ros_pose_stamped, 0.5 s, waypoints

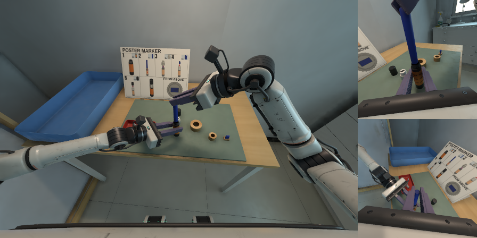R 489 14 992, 39 70 -60, 87 -48 0, 16. L 494 5 828, 48 -80 -37, -86 -51 0, 29. Base. Head 0 49. Camera 148 0 1278, 66 0 -75, 0 -100 0
right_pose: {position: {x: 0.4893, y: 0.0136, z: 0.9924}, orientation: {x: -0.771, y: -0.455, z: -0.384, w: 0.226}}
right_gripper: {position: 0.0160}
left_pose: {position: {x: 0.4940, y: 0.0052, z: 0.8280}, orientation: {x: 0.720, y: -0.408, z: 0.488, w: 0.278}}
left_gripper: {position: 0.0290}
base: {forward: 0.0000, left: 0.0000, turn_left: 0.000}
head: {pan: 0.001, tilt: 0.851}

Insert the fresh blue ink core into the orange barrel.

right_pose: {position: {x: 0.4898, y: 0.0124, z: 0.9822}, orientation: {x: -0.771, y: -0.454, z: -0.384, w: 0.226}}
right_gripper: {position: 0.0000}
left_pose: {position: {x: 0.4939, y: 0.0054, z: 0.8241}, orientation: {x: 0.723, y: -0.409, z: 0.484, w: 0.274}}
left_gripper: {position: 0.0000}
